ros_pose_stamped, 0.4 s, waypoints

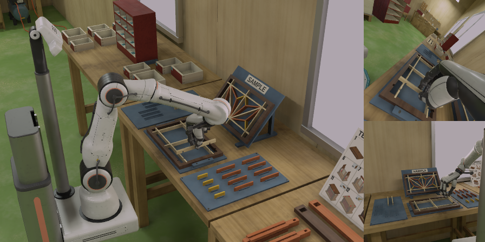R 514 92 65, 4 12 -99, -10 99 12, 0, tips 21 55 176, 34 76 178, 9 76 178, -14 61 80, -31 59 72. Base. Camera -161 -1535 1233, 30 80 -51, 93 -36 -2
pose: {position: {x: 0.5138, y: 0.0920, z: 0.0652}, orientation: {x: -0.047, y: 0.997, z: 0.060, w: 0.021}}
gripper: {position: 0.0000}
thumb: {thumb_x: 0.0212, thumb_y: 0.0552, thumb_z: 0.1756}
index: {index_x: 0.0336, index_y: 0.0764, index_z: 0.1777}
middle: {middle_x: 0.0086, middle_y: 0.0761, middle_z: 0.1782}
ring: {ring_x: -0.0142, ring_y: 0.0615, ring_z: 0.0796}
little: {little_x: -0.0311, little_y: 0.0590, little_z: 0.0720}
base: {forward: 0.0000, left: 0.0000, turn_left: 0.000}

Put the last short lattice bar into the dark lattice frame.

pose: {position: {x: 0.5162, y: 0.0756, z: 0.0568}, orientation: {x: -0.048, y: 0.997, z: 0.052, w: 0.018}}
thumb: {thumb_x: 0.0248, thumb_y: 0.0821, thumb_z: 0.1652}
index: {index_x: 0.0308, index_y: 0.0628, index_z: 0.1722}
middle: {middle_x: 0.0076, middle_y: 0.0610, middle_z: 0.1704}
ring: {ring_x: -0.0147, ring_y: 0.0611, ring_z: 0.0796}
little: {little_x: -0.0303, little_y: 0.0585, little_z: 0.0725}
